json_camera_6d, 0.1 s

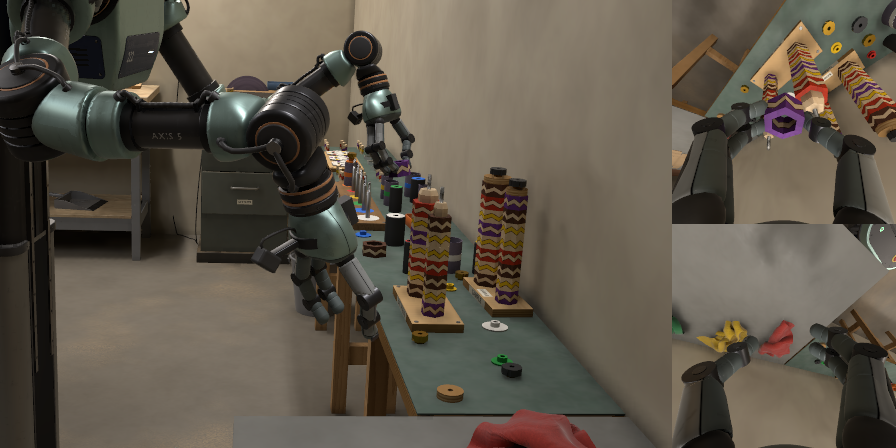R 13 104 1004, 26 85 45, -60 -22 77, 57, tips 0 -37 145, 12 36 147, -12 36 146. L 122 -119 1759, 29 96 1, 68 -22 70, 34, tips 0 26 145, 12 -25 146, -12 -25 146. Base. Camera 594, 5 -97 -24
{"right": {"position": [0.013, 0.104, 1.004], "rotation": [-0.756, 0.470, -0.456, -0.602, -0.222, 0.767], "gripper": 0.057, "thumb": [0.000, -0.037, 0.145], "index": [0.012, 0.036, 0.147], "middle": [-0.012, 0.036, 0.146]}, "left": {"position": [0.122, -0.119, 1.759], "rotation": [-0.671, 0.196, 0.715, 0.681, -0.216, 0.699], "gripper": 0.034, "thumb": [0.000, 0.026, 0.145], "index": [0.012, -0.025, 0.146], "middle": [-0.012, -0.025, 0.146]}, "base": [0.000, 0.000, 0.000]}

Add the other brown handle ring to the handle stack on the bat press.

{"right": {"position": [0.013, 0.105, 1.003], "rotation": [-0.756, 0.470, -0.456, -0.601, -0.223, 0.767], "gripper": 0.057, "thumb": [0.000, -0.038, 0.145], "index": [0.012, 0.037, 0.147], "middle": [-0.012, 0.037, 0.147]}, "left": {"position": [0.129, -0.118, 1.749], "rotation": [-0.651, 0.191, 0.735, 0.707, -0.201, 0.679], "gripper": 0.019, "thumb": [0.000, 0.005, 0.138], "index": [0.012, -0.007, 0.141], "middle": [-0.012, -0.008, 0.141]}, "base": [0.000, 0.000, 0.000]}
